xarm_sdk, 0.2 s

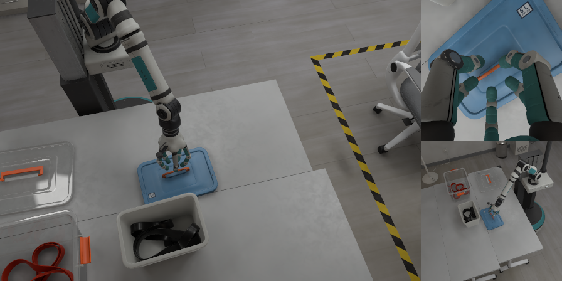R 248 -587 96, -9 -38 -92, -7 93 -37, 45, tips 0 -30 147, 29 -9 146, 18 24 147, -18 24 146, -29 -9 146. Camera 277 -1234 1345, 9 50 -86, 98 -22 -2
arm.set_servo_cartesian([248.0, -587.0, 95.6, -158.1, -6.2, -178.2])
arm.set_gripper_position(239)
arm.move_thumb(0.0, -30.3, 146.5)
arm.move_index(28.7, -9.4, 146.5)
arm.move_middle(17.7, 24.4, 146.6)
arm.move_ring(-18.1, 24.4, 146.4)
arm.move_little(-28.9, -9.5, 146.0)

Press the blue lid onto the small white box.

arm.set_servo_cartesian([246.3, -593.8, 65.4, -158.0, -6.2, -178.2])
arm.move_thumb(0.0, -30.3, 146.2)
arm.move_index(29.0, -9.6, 146.6)
arm.move_middle(18.0, 24.6, 146.7)
arm.move_ring(-17.9, 24.2, 146.6)
arm.move_little(-29.2, -9.6, 146.1)
